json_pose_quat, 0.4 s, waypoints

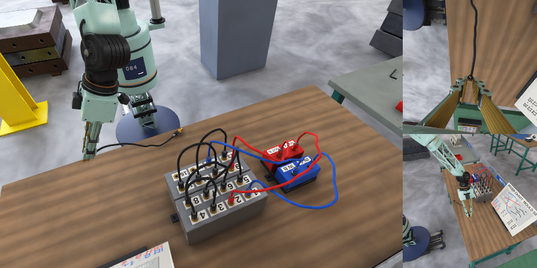R 767 -266 141, -1 -45 -89, 100 -3 0, 16. Base. Camera 1355 -116 721, -63 26 -73, 41 91 -3
{"arm": {"position": [0.767, -0.266, 0.141], "rotation": [0.160, 0.699, 0.677, -0.165], "gripper": 0.016}, "base": [0.000, 0.000, 0.000]}

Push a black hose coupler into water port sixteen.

{"arm": {"position": [0.817, -0.113, 0.181], "rotation": [-0.005, 0.670, 0.742, 0.008], "gripper": 0.000}}
